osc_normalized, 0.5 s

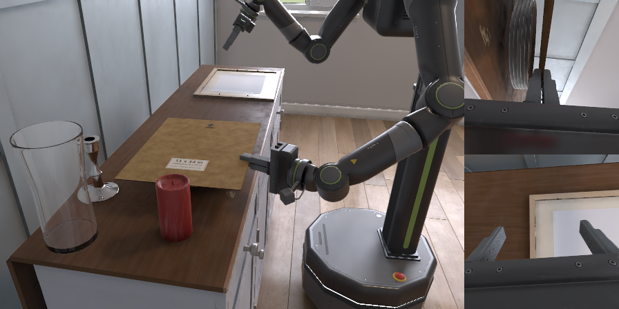R 607 -150 1021, 54 6 -84, 1 -100 -6, 110. L 474 513 895, 92 -40 -1, 1 0 100, 2. Camera 403 1308 1329, 11 -88 -47, -99 -13 0

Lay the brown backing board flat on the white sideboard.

[0.000, 0.000, 0.000, 0.000, 0.000, 0.000, -1.00, 0.002, 0.003, 0.053, 0.000, 0.000, 0.000, 1.00]
